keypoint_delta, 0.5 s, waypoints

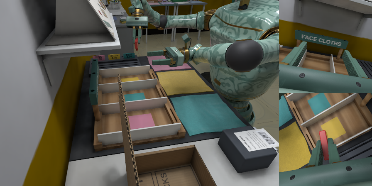R -17 297 914, -4 87 -50, -99 1 11, 13. L 53 301 702, -98 0 -17, -17 1 98, 84. Base. Camera 522, -1 57 82, 100 1 0

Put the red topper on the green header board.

R511493336516499507542499495 L500500500501500495499500504 B500500500
